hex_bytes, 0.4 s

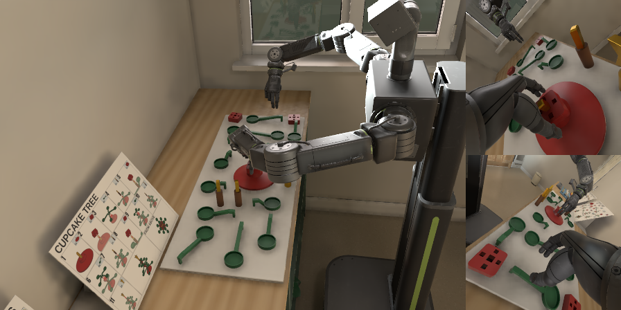R 121 882 1638, 0 100 -1, -27 -1 -96, 40, tips 13 13 104, 20 65 106, 5 65 105, -9 33 55, -18 33 50. L 4 920 1252, 0 100 0, -21 0 -98, 71, tips 13 3 104, 20 -81 106, 5 -81 105, -9 -35 51, -19 -34 46. Base. Camera 991, -4 57 82, 100 8 0

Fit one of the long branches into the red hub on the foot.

80F7A392C7FF8007B79248008148018007ED8008008067F880180D80180D8008048069685EF7FB7FC6A10E780080080080080080080080080080181482C80680880F800800800
